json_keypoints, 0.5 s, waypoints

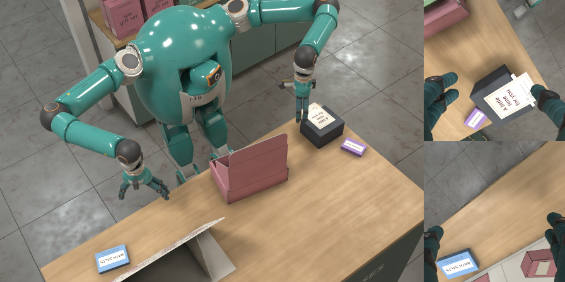R 418 -401 124, 0 1 -100, 52 86 1, 126, tips 0 -75 145, 12 74 147, -12 74 147. L 437 221 167, 0 0 -100, -81 58 0, 92, tips 0 56 145, 12 -54 147, -12 -54 147. Base. Camera 1335 -584 1459, -57 28 -77, 52 85 -8
{"right": {"points": [418.3, -401.6, 243.7, 380.2, -463.2, 123.4, 455.9, -338.2, 124.1], "thumb": [0.0, -74.9, 145.5], "index": [11.5, 73.8, 146.6], "middle": [-11.5, 73.7, 146.5]}, "left": {"points": [436.5, 220.6, 287.3, 391.1, 253.3, 167.1, 482.6, 187.9, 167.4], "thumb": [0.0, 55.6, 145.3], "index": [11.5, -54.1, 146.7], "middle": [-11.5, -54.0, 146.6]}, "base": [0.0, 0.0, 0.000]}

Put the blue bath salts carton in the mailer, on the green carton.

{"right": {"points": [488.4, -579.5, 213.0, 473.3, -650.7, 92.8, 503.0, -507.6, 93.2], "thumb": [0.0, -75.3, 145.5], "index": [11.5, 74.2, 146.5], "middle": [-11.5, 74.4, 146.3]}, "left": {"points": [436.8, 220.6, 286.7, 391.1, 253.4, 166.6, 482.9, 187.8, 166.7], "thumb": [0.0, 55.7, 144.9], "index": [11.5, -54.4, 146.7], "middle": [-11.5, -54.3, 146.6]}, "base": [-0.2, 0.0, 0.000]}
